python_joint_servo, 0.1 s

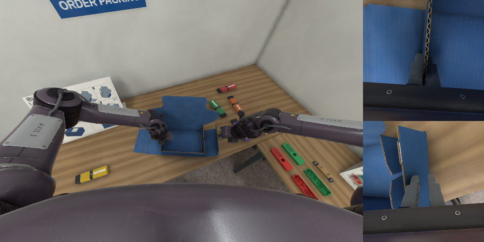R joints 80 65 -117 112 -34 -15 -48, 434 -215 115, 27 27 -92, -5 -95 -30, 13. L joints 75 23 -123 88 -43 -25 -31, 463 103 20, 26 -1 -97, -5 -100 0, 2. Torso joints 760. Base. Head 0 57. Camera 121 -2 757, 54 0 -84, 0 -100 0
right.servo_j([1.403, 1.131, -2.047, 1.957, -0.590, -0.258, -0.838])
right.gripper.move(0.013)
left.servo_j([1.304, 0.409, -2.143, 1.529, -0.744, -0.445, -0.549])
left.gripper.move(0.002)
torso.move(0.760)
base.move(0.000, 0.000, 0.000)
head.move(0.001, 1.002)

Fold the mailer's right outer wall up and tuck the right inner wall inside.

right.servo_j([1.402, 1.134, -2.041, 1.962, -0.585, -0.248, -0.832])
right.gripper.move(0.014)
left.servo_j([1.290, 0.398, -2.153, 1.506, -0.725, -0.445, -0.564])
left.gripper.move(0.000)
